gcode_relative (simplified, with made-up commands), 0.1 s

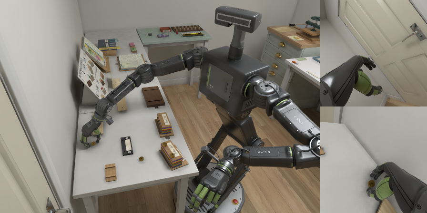R 700 -259 16, -1 0 -100, 100 1 -1, 36, tips 15 21 124, 24 72 126, 6 72 125, -10 40 66, -22 39 59. L 527 385 180, 64 22 -74, -70 -24 -68, 60, tips 15 -9 125, 24 -84 126, 7 -84 125, -9 -41 66, -21 -39 60. Base. Camera 877 691 927, -43 -68 -60, -85 53 1

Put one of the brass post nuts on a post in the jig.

T1 G91 G1 X0.1 Y0.2 Z-2.3 A0.0 B0.0 C0.0 S36.3
T2 G91 G1 X-0.3 Y0.0 Z0.2 A0.0 B0.0 C0.0 S59.9
